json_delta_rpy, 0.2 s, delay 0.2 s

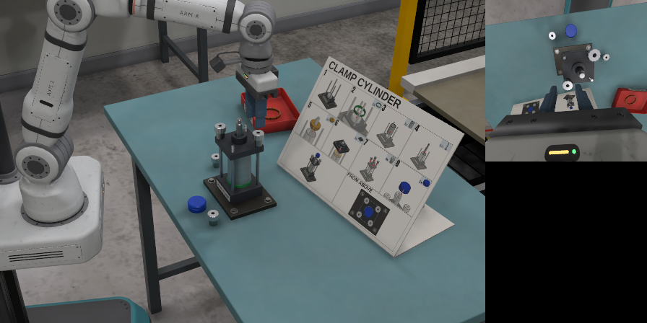R 545 -121 233, 0 0 -100, -29 96 0, 35. Camera 336 -1386 1027, 12 81 -58, 99 -14 0

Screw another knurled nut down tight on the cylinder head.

{"arm": {"position": {"x": -31.7, "y": -22.3, "z": -5.6}, "rotation": {"roll": 0.0, "pitch": -0.2, "yaw": 24.2}}}
